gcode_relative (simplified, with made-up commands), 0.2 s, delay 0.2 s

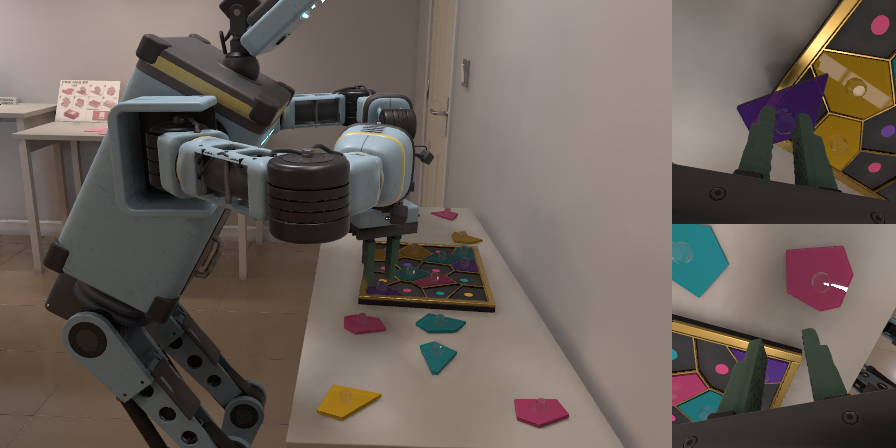R 385 -206 80, -2 4 -100, -90 -45 0, 31. L 429 143 76, 0 0 -100, 31 -95 0, 16. Base. Camera 334 -1221 472, -2 96 -29, 100 3 2

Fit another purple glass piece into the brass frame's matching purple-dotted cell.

T1 G91 G1 X-8.3 Y-11.9 Z-11.0 A-0.4 B-0.2 C1.4 S30.6
T2 G91 G1 X-2.4 Y-6.1 Z-9.3 A-0.4 B0.0 C10.9 S0.0
